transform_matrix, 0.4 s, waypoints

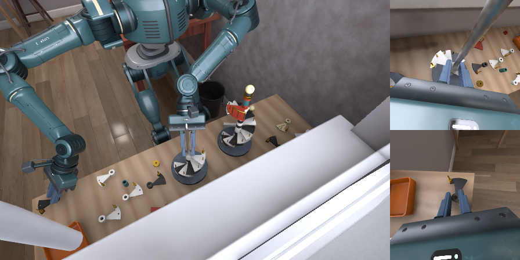R 426 -609 25, 18 -68 -71, -97 -24 -1, 18. L 563 -170 116, 63 -35 -70, -49 -87 0, 18. Base. Camera 833 -307 677, -49 29 -82, 53 85 -1
right matrix: 0.165 -0.970 0.176 0.426 -0.695 -0.241 -0.677 -0.609 0.700 -0.011 -0.715 0.025; gripper: 0.018
left matrix: 0.610 -0.487 0.625 0.563 -0.337 -0.873 -0.351 -0.170 0.717 0.003 -0.697 0.116; gripper: 0.018
base: 0.000 0.000 0.000

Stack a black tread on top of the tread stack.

right matrix: 0.177 -0.966 0.188 0.426 -0.693 -0.258 -0.673 -0.609 0.699 -0.011 -0.715 0.024; gripper: 0.000
left matrix: 0.617 -0.479 0.624 0.563 -0.335 -0.878 -0.343 -0.170 0.712 0.003 -0.702 0.116; gripper: 0.032
